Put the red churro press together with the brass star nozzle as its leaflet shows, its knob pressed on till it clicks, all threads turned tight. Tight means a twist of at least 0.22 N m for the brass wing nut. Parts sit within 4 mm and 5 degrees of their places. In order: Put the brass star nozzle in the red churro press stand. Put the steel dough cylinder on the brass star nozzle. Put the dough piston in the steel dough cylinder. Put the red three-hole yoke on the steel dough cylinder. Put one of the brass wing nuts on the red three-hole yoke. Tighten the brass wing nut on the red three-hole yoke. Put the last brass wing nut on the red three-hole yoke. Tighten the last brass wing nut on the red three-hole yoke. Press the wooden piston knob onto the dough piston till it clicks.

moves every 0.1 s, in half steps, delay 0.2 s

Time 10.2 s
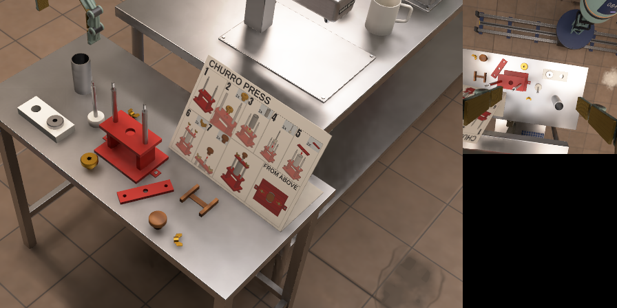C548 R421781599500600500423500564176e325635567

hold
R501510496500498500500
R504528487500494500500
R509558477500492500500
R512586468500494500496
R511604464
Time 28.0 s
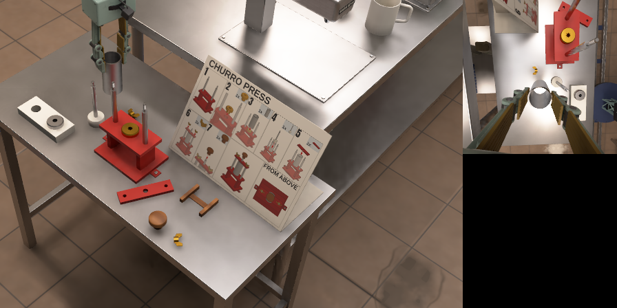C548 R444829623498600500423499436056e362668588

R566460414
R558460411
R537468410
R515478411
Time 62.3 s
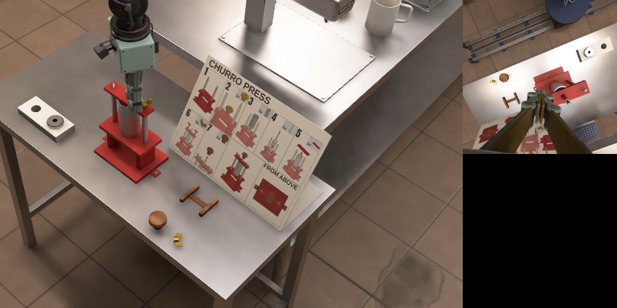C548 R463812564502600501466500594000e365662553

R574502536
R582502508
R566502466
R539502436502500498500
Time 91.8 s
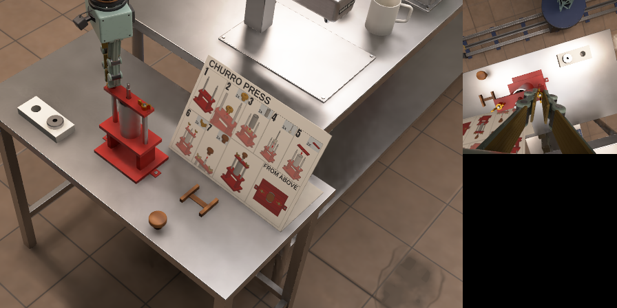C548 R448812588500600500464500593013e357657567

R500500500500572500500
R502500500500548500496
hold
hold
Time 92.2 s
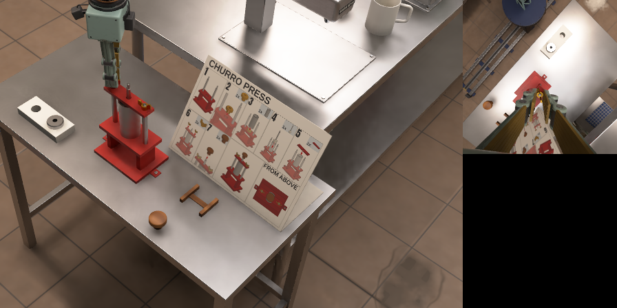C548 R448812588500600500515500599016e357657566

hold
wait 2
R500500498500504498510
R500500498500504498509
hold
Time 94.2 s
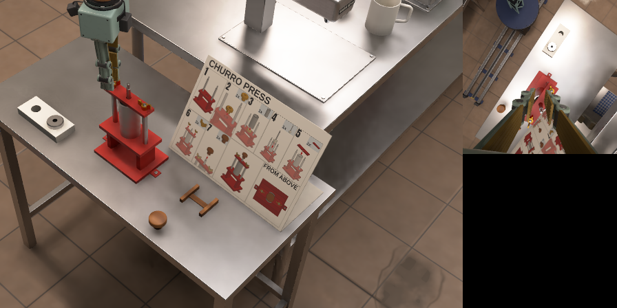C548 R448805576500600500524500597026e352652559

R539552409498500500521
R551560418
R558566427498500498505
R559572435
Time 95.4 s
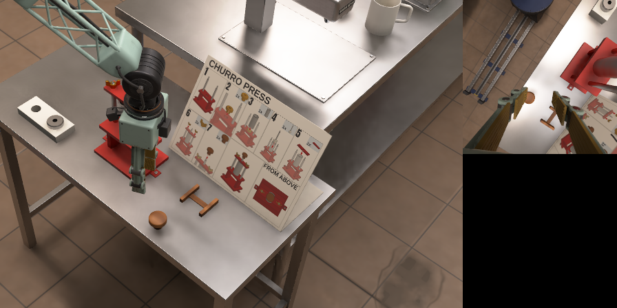C548 R474842529498600501524500597067e384684534

R526556470
R514530486
hold
hold
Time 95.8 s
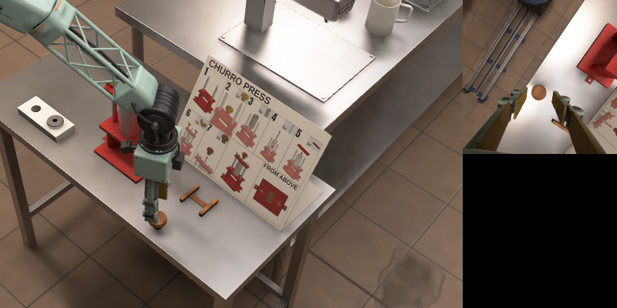C548 R481857519498600501524500597067e392698528

hold
hold
hold
R498522502
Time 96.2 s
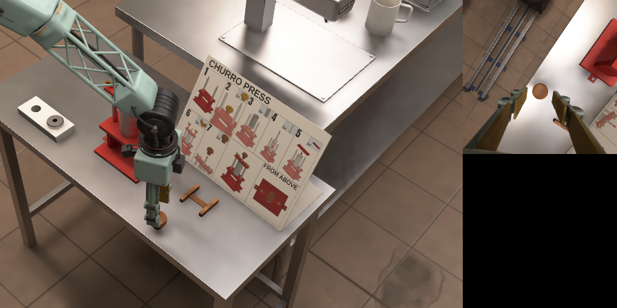C548 R482858519500600500524500597067e392698528

R498544502
R498558502
R500548500
R500526500
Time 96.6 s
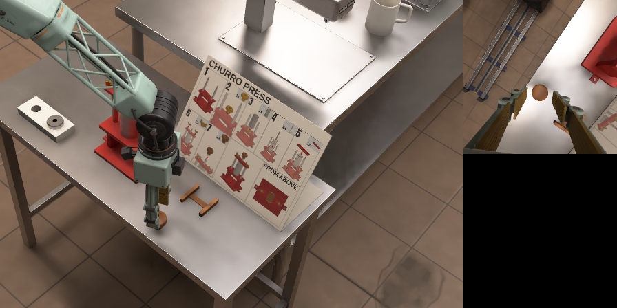C548 R482862519500600500524500597067e394700528

hold
hold
R500498500500500500460
R500502500500500500460
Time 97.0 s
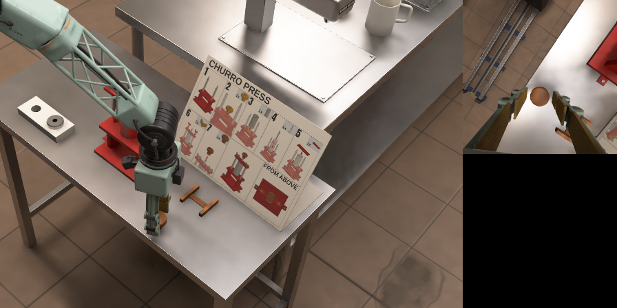C548 R482869519500600500524500597067e396704527

R500500500500500500460
hold
R500500500500500500460
R500500500500500500490
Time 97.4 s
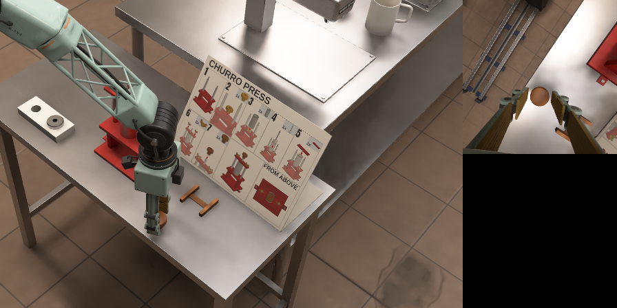C548 R482869519500600500524500597055e396704528

R500500500500500500490
R500500500500500500490
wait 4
R499468504
R495436511
R486408528
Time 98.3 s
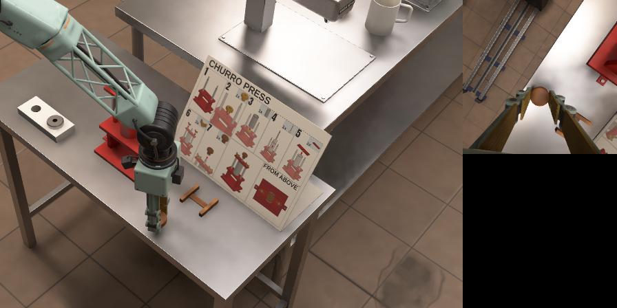C548 R482869519500600500524500597046e396704528

R478406544
R472406557
R470404559
R468406559
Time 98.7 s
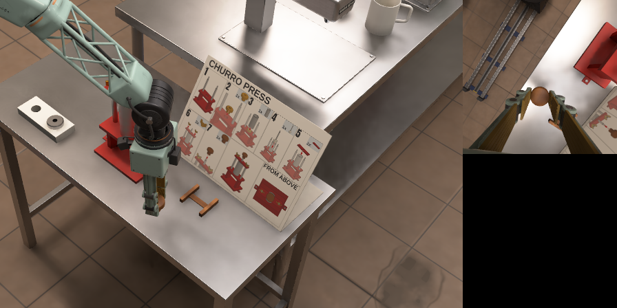C548 R480854524501600500524500597046e389692531

R470404555501500504500
R469402553
R473402552
R472404557
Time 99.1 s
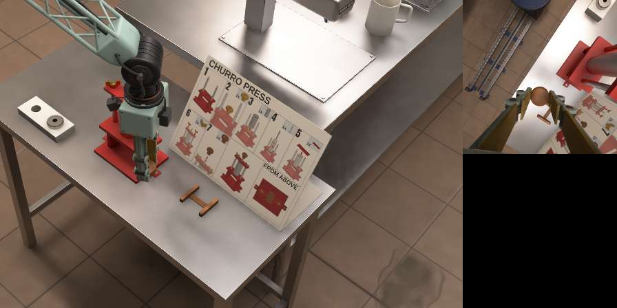C548 R473834536501600499524500597046e379677539

R475406562
R475412566
R476414572501502504500
R475424580
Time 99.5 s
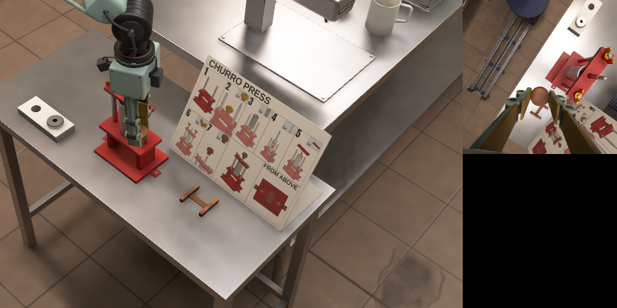C548 R468814547501600499524500597046e368665545

R477436590
R475458595
R479478592
R484496569
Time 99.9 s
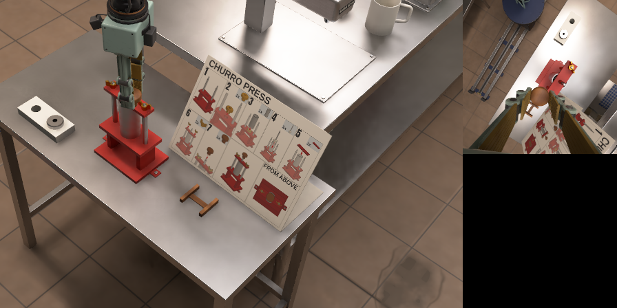C548 R463798563501600499525501597046e359657553

R490506542
R496508517
hold
hold
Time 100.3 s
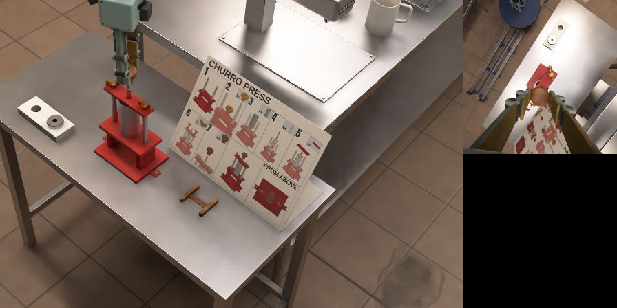C548 R459796578500600498525502597046e357656561

hold
R500510500
R500522500
R500530500
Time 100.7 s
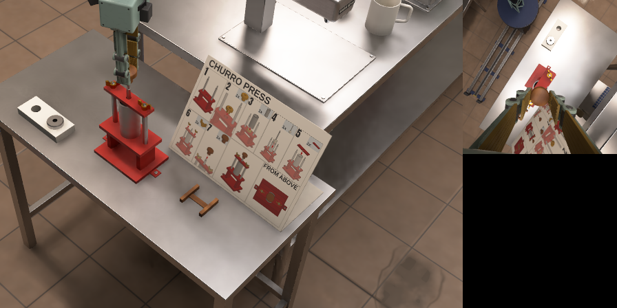C548 R459796579500600500525500597046e357656561

R500528500
R500522500
R500520500
R500518500
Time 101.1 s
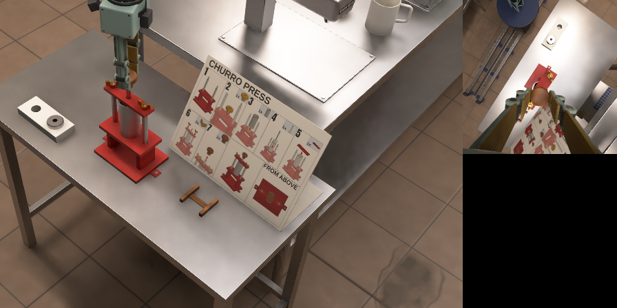C548 R459801579499600500525501597046e359658561

R500522500
R500524500500500500500
hold
hold
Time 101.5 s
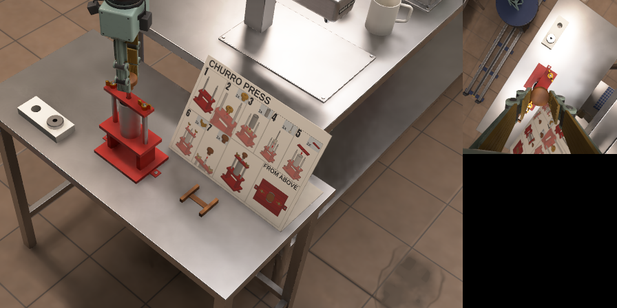C548 R459803579500600500525500597046e360658561

R500506500
R500490500
R500474500
R498464500
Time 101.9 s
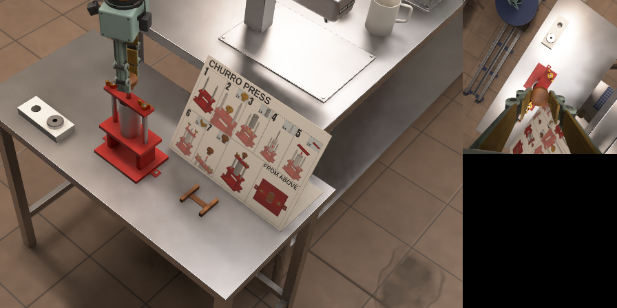C548 R459803579500600500525500597045e359658561

R500472500
hold
hold
hold
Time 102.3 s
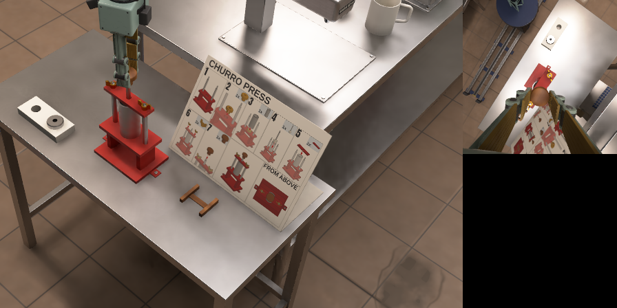C548 R459798579500600500525500597045e357656561

hold
R498508500
R498518500
R500526500
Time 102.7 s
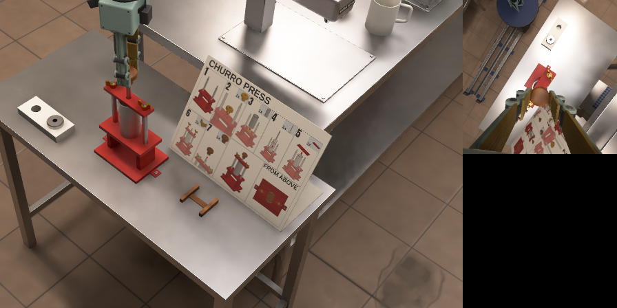C548 R459798579500600500525500597045e358656561

R502524500500500500516
R500516500
hold
hold
